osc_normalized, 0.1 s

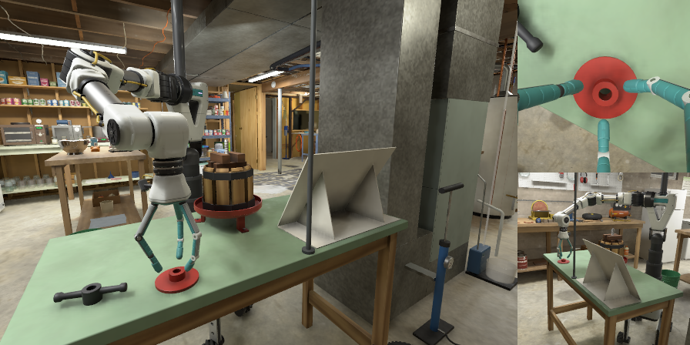R 473 -632 47, 0 0 -100, 52 85 0, 56, tips 0 -35 199, 29 17 199, -30 17 200. Base. Camera 865 -1029 342, -41 89 -18, 91 42 -1

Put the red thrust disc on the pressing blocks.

[0.001, 0.001, -0.016, 0.000, 0.000, 0.000, 0.36, 0.000, 0.000, 0.000, 0.000, 0.000, 0.000, 0.000, 0.000, 0.000, 0.000, 0.000, 0.000]
